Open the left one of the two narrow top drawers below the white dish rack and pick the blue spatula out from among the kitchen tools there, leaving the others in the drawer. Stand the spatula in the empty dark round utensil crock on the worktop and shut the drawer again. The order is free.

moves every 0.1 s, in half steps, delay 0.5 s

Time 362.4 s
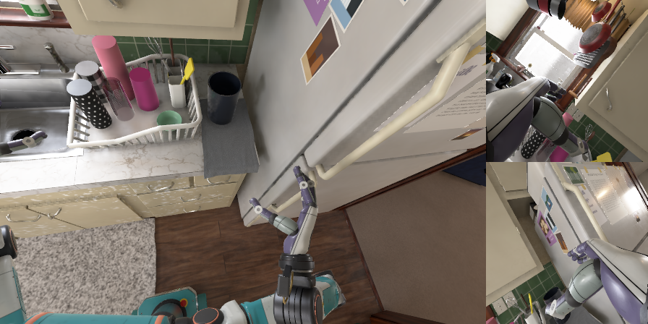C562 R539604289447518583575464555093t515490622i521603619m504605623r487605619l472601598e593672235 L408602317556507582579525444093t515510622i521397619m504395623r487394619l472399598e365680263

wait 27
L500500500
hold
R500498498 L502498500
hold
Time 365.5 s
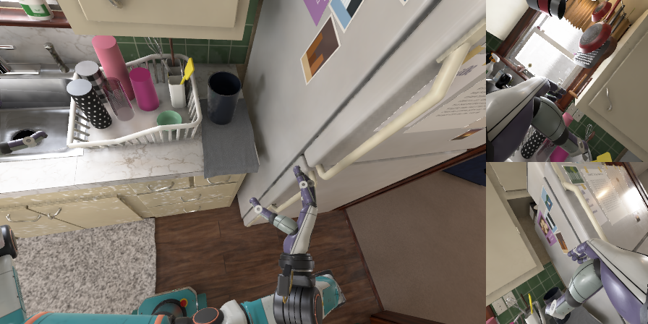C562 R539604289447518583575464555093t515490622i521603619m504605623r487605619l472601598e593672235 L408602317556507582579525444093t515510622i521397619m504395623r487394619l472399598e365680263

hold
hold
L498500498
hold
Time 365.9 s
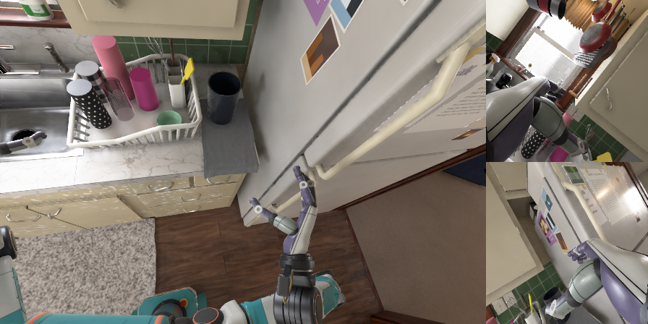C562 R539604289447518583575464555093t515490622i521603619m504605623r487605619l472601598e593673235 L408602317556507582579525444093t515510622i521397619m504395623r487394619l472399598e365680263

hold
hold
hold
hold
hold
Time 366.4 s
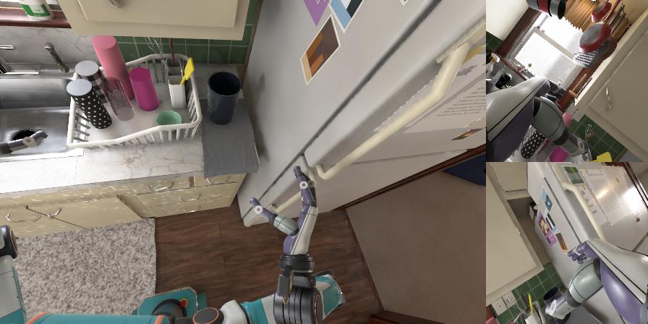C562 R539604289447518583575464555093t515490622i521603619m504605623r487605619l472601598e593672235 L408602317557507582579525444093t515510622i521397619m504395623r487394619l472399598e365680263

hold
hold
hold
hold
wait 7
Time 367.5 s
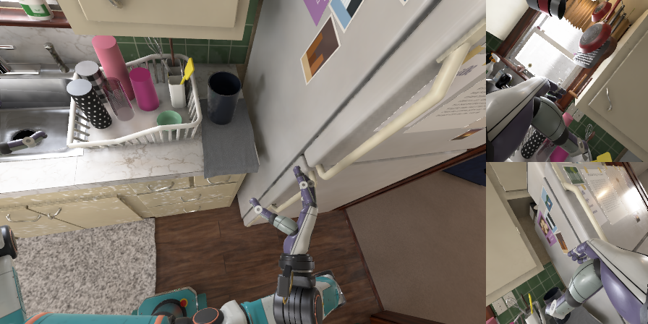C562 R539604289447518583575464555093t515490622i521603619m504605623r487605619l472601598e593672235 L408602317556507582579525444093t515510622i521397619m504395623r487394619l472399598e365680263

hold
hold
hold
hold
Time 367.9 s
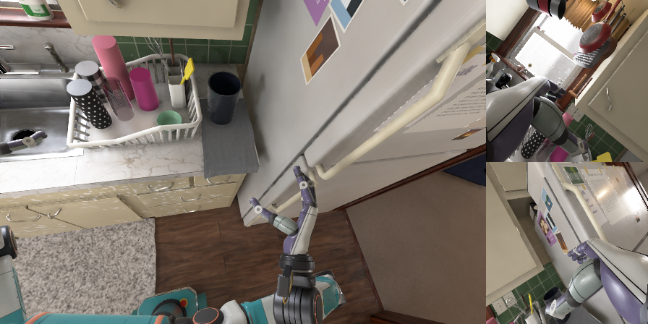C562 R539604289447518583575464555093t515490622i521603619m504605623r487605619l472601598e593672235 L408602317556507582579525444093t515510622i521397619m504395623r487394619l472399598e365680263

hold
R500500498
L500500500
L498500500
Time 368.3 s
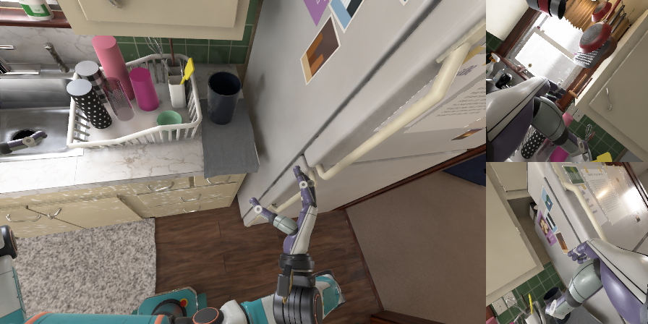C562 R539604289447518583575464555093t515490622i521603619m504605623r487605619l472601598e593672235 L408602317556507582579525444093t515510622i521397619m504395623r487394619l472399598e365680263

R500498500 L500498498
hold
hold
hold
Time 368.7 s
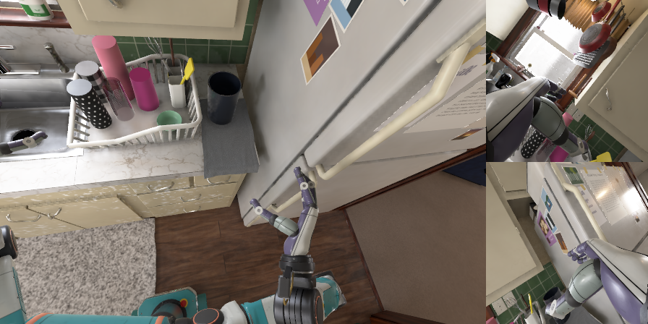C562 R539604289447518583575464555093t515490622i521603619m504605623r487605619l472601598e593672234 L408602317556507582579525444093t515510622i521397619m504395623r487394619l472399598e365680263

hold
hold
hold
hold
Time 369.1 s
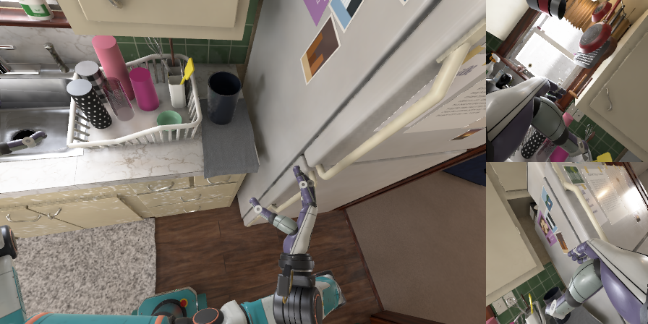C562 R539604289447518583575464555093t515490622i521603619m504605623r487605619l472601598e593672235 L408602317556507582579525444093t515510622i521397619m504395623r487394619l472399598e365680263

hold
hold
hold
hold
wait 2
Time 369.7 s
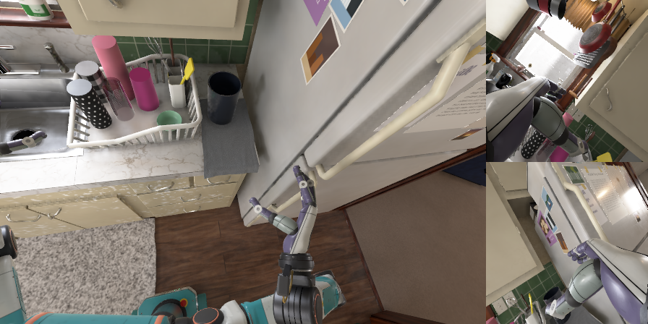C562 R539604289447518583575464555093t515490622i521603619m504605623r487605619l472601598e593672235 L408602317556507582579525444093t515510622i521397619m504395623r487394619l472399598e365680263

hold
hold
hold
hold
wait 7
